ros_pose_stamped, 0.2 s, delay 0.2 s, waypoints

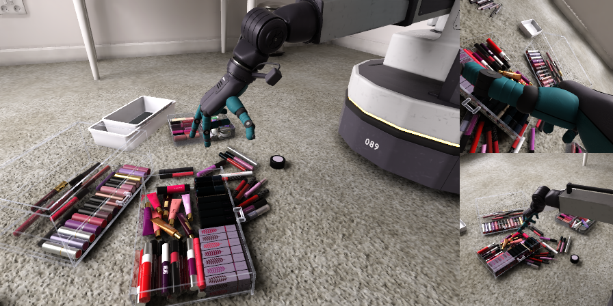R 37 771 192, 7 -21 -98, 19 96 -19, 35, tips 118 13 57, 23 90 122, 6 36 87, -14 119 113, -19 34 75. Camera -451 983 479, 77 -36 -53, -41 -91 2
pose: {position: {x: 0.0371, y: 0.7706, z: 0.1916}, orientation: {x: 0.090, y: 0.990, z: -0.102, w: 0.044}}
gripper: {position: 0.0353}
thumb: {thumb_x: 0.1177, thumb_y: 0.0131, thumb_z: 0.0567}
index: {index_x: 0.0226, index_y: 0.0905, index_z: 0.1223}
middle: {middle_x: 0.0061, middle_y: 0.0363, middle_z: 0.0870}
ring: {ring_x: -0.0140, ring_y: 0.1188, ring_z: 0.1130}
little: {little_x: -0.0186, little_y: 0.0335, little_z: 0.0748}

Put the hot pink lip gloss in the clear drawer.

finished: true
